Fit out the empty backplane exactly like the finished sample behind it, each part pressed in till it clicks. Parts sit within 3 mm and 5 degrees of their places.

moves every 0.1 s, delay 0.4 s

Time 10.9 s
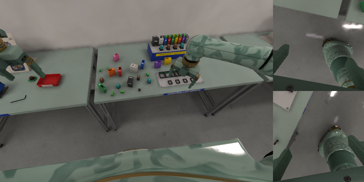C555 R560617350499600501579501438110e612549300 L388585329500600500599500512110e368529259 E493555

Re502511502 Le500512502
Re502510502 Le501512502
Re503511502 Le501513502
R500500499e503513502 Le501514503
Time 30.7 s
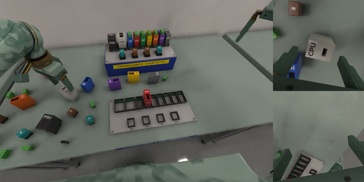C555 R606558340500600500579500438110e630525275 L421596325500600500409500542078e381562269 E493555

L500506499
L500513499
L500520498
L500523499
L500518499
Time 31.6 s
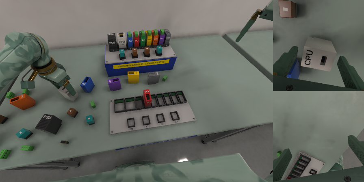C555 R606558339500600500579500438110e629525275 L421604325500600499409500543078e382568267 E493555

L500501500500500500490
L500501499500500500490
L500500500
L500494500
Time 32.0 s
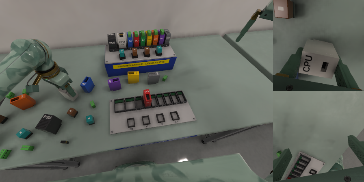C555 R606558339500600500579500438110e629525275 L421607325500600500409500543056e383570266 E493555

L500486500
L500471499
L503458499500498500500
L515453498500488500500
L528456496500476500500
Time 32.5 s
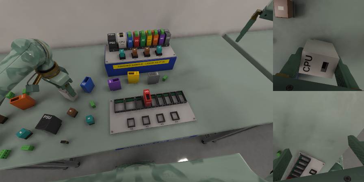C555 R606558339500600500579500438110e629525275 L421607325500600500410500543056e383569266 E493555

L539468494500467500500
L544480493500462500500
L547490492500460499500
L548495492500460499500e521485523
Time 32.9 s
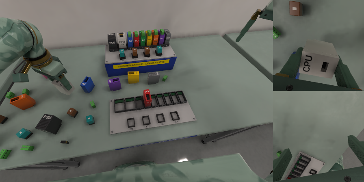C555 R606558339500600500579500438110e630525275 L423592325500600500407499536056e380558270 E493555

L547499492500460500500
L547501492500460500500
L547502491500459500500
L547502491500460499500
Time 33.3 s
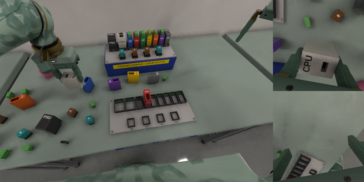C555 R606558339500600500579500438110e629525275 L441583322500600500401500484056e385545279 E493555

L548503492500460499500
L547505492500460500500
L547509492500459500500e539491518
L546514492501461500500
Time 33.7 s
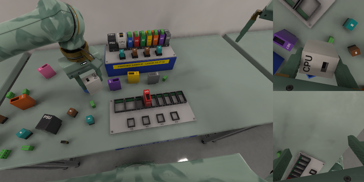C555 R606558340500600500579500438110e629525275 L460584319499600500427499432056e396539289 E493555

L540524493501467499500
L530531494500475499500
L516527496500486499500
L505517499
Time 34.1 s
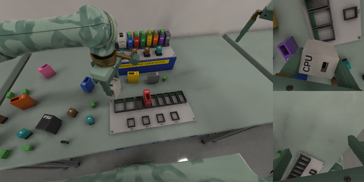C555 R606558340500600500579500438110e629525275 L480586315499600500477499403056e411533297 E493555

L501507499500499499500
L500502499
hold
hold
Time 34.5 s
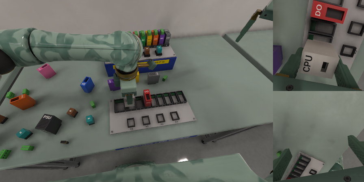C555 R606558339500600500579500438110e629525275 L493598313499600500515500401056e422537301 E493555

L500501500501500500500
L500503500
L500506499501500500500
L500508499
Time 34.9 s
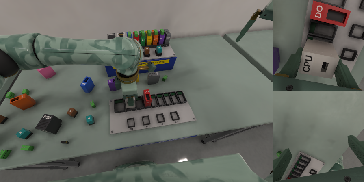C555 R606558339500600500579500438110e629525275 L493600313500600500516500401056e422538301 E493555

L500510499
L500510500
L500511500
L499510500
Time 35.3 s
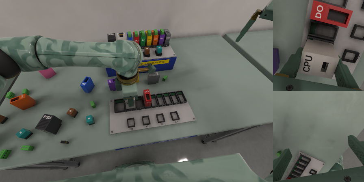C555 R606558339500600500579500438110e629525275 L493602313500600501516501401056e422539301 E493555

L499509500
hold
hold
L500501500
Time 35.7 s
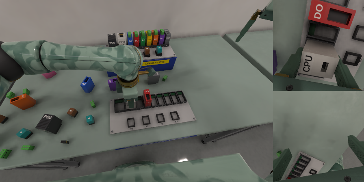C555 R606558340500600500579500438110e629525275 L493605314500600501516501401056e422542301 E493555

L500498500
L500497500
hold
hold
L499497500500500500512
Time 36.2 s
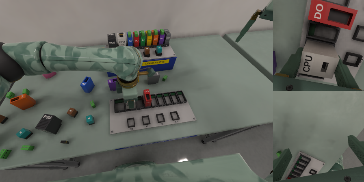C555 R606558339500600500579500438110e629525275 L493605313500600501516501401056e422542301 E493555

hold
hold
hold
L500497499
L500491499
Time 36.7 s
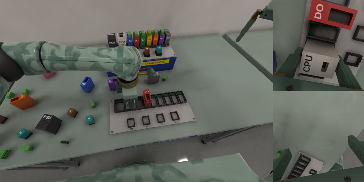C555 R606558339500600500579500438110e629525275 L493605313500600501516501401068e422542301 E493555

L500481500
L500469500
L490469504500502500500
L471480512500506501500
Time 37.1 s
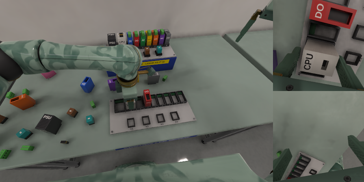C555 R606558339500600500579500438110e629525275 L493604313500600501516501401068e422541301 E493555

L456492519500510500508e464505488
L450499522500511500500e461512485
L449502522499511500500e464513484
L449503522500511501500
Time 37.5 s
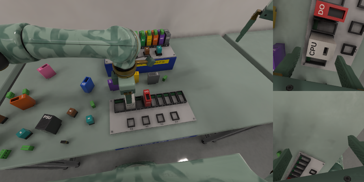C555 R606558340500600500579500438110e629525275 L490593315500600501513501401068e420534301 E493555

L449503522500511501500
L449503521500511501500
L450504521500510501503
L452504520500510501500
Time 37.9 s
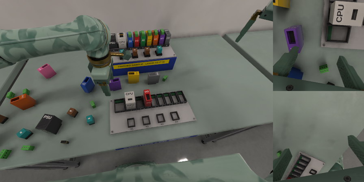C555 R606558340500600500579500438110e629525275 L469592324501600500497500400076e405537295 E493555

L463505516500508500500
L479507509500505500500
L492506503
L498503500
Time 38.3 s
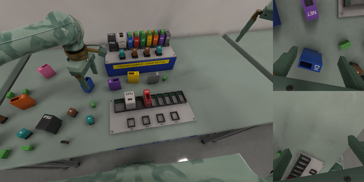C555 R606558340500600500579500438110e629525275 L448594333500600500482500402079e394541287 E493555

hold
hold
hold
hold
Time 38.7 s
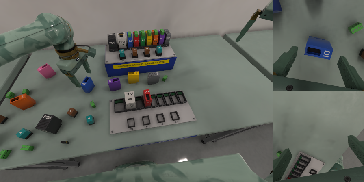C555 R606558339500600500579500438110e629525275 L440596337500600499475499403079e390544284 E493555

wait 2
L501499500
hold
L500499499
hold
L500500499
L500506499
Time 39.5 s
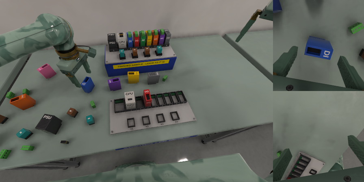C555 R606558340500600500579500438110e629525275 L440596337500600500475500403079e390544284 E493555

L500513499
L500519499
L500522499
L500519499
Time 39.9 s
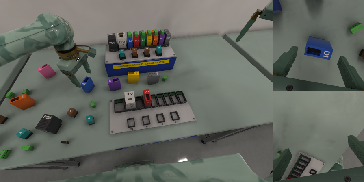C555 R606558340500600500579500438110e629525275 L440596337500600500475500403079e390544284 E493555

L500512499501501500460
L500506500501501500460
L500502500500500500460
L500501500500499500490
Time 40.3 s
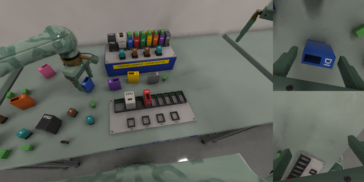C555 R606558339500600500579500438110e629525275 L440605336500600499475499403079e390548284 E493555

L500501500500500500490
L500501500500500500490
L500500500
L500495500
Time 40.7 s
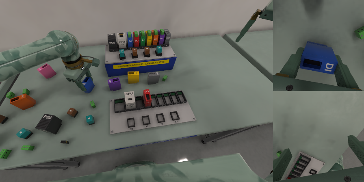C555 R606558340500600500579500438110e629525275 L440607337500600500475500403056e390550284 E493555

L500486499500501500500
L504470498500505500500
L509458497500510500500
L518458494500522500500
L527465491500533500500
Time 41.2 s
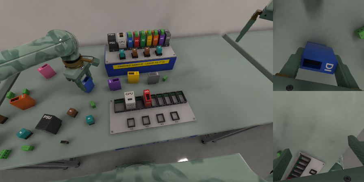C555 R606558339500600500579500438110e629525275 L440606336500600500475500403056e390550284 E493555

L531476489499538500500
L532484488499540500500
L533489489500540500500
L533492489500539499500
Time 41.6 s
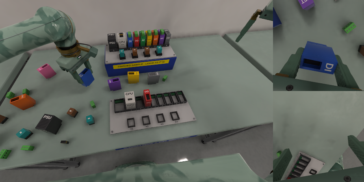C555 R606558340500600500579500438110e629525275 L445590335500600500453500412056e391542285 E493555

L532495489500539499500e520510511
L531496488500539500500e522512511
L532497488500539500500e523510511
L532497489500539499500e524508510
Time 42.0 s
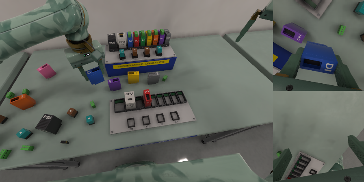C555 R606558339500600500579500438110e629525275 L459584330499600500412499453056e398540291 E493555

L532497489500539499500e525509509
L532496488500539499500e527509509
L532498488500539500500e528510508
L531498489500539500500e528505507
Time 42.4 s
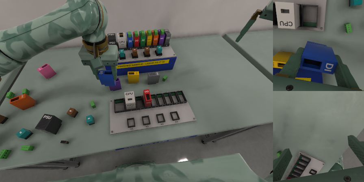C555 R606558339500600500579500438110e629525275 L473582325499600500400500509056e407544296 E493555

L532498489500539499500e527502506
L531499488500539499500e527501505
L530501488500538499500e527503504
L528502490500535499500e525503503
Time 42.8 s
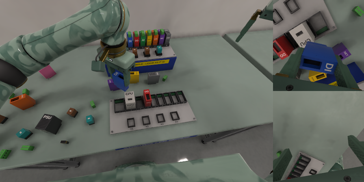C555 R606558339500600500579500438110e629525275 L486582321500600500422500562056e419548299 E493555

L520506493500524499500e517504501
L510508496501512500500e508505500
L503505498501504500500e502504500
hold
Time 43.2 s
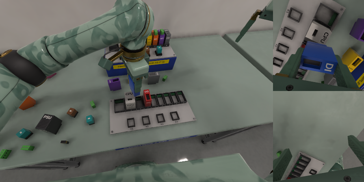C555 R606558340500600500579500438110e629525275 L499582316500600500468500595056e431548302 E493555

hold
L500499499500500500500
L500500499
L499506499
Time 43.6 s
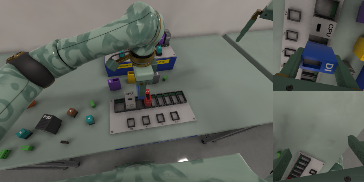C555 R606558339500600500579500438110e629525275 L504584315500600500484500599056e435550302 E493555

L498514499
L498525499
L499532500
L500529500501500500500
L500520499
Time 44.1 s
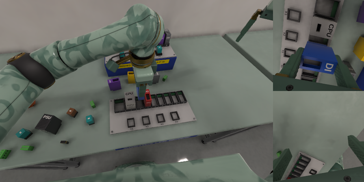C555 R606558339500600500579500438110e629525275 L503586315500600500484500599056e435551302 E493555

L500509499
hold
hold
L499502499
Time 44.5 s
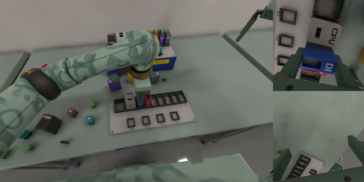C555 R606558339500600500579500438110e629525275 L503598315500600500484499599056e435561299 E493555

L499505500
L499507500
L500508500
L500510499
L500511499
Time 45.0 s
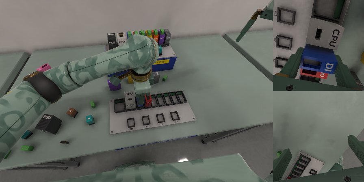C555 R606558339500600500579500438110e629525275 L503599315500600501484499599056e435563298 E493555

L499511499
L499510500e502512494
L499510500e502511495
hold
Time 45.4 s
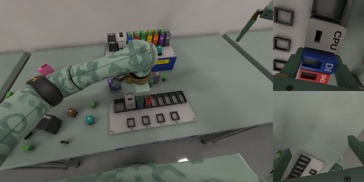C555 R606558339500600500579500438110e629525275 L503603315500600501484499599056e435566297 E493555

hold
L499502499
L499498499
hold
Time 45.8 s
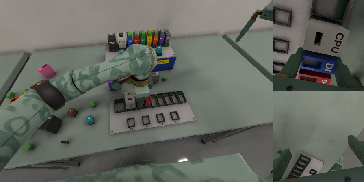C555 R606558340500600500579500438110e629525275 L503605315500600501484499599056e436569296 E493555

hold
hold
hold
L499498499500500500512
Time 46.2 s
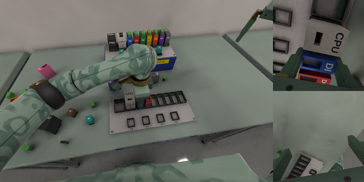C555 R606558339500600499579500438110e629525275 L503605315500600501484499599056e435569296 E493555

hold
hold
L500499500
L500498500
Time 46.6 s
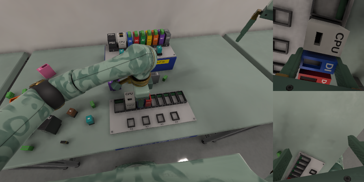C555 R606558339500600500579500438110e629525275 L503605315500600501484499599056e435569296 E493555

L500493500
L500485500
L500473500
L495465500500497500500
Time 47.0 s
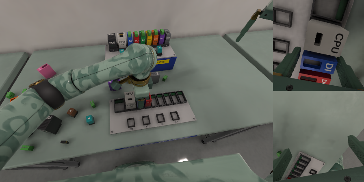C555 R606558339500600500579500438110e629525275 L503605315500600501484499599068e435569296 E493555

L476473502500483500500
L455486505499469500494
L443496506499461500500
L441499506499460500500e447490486
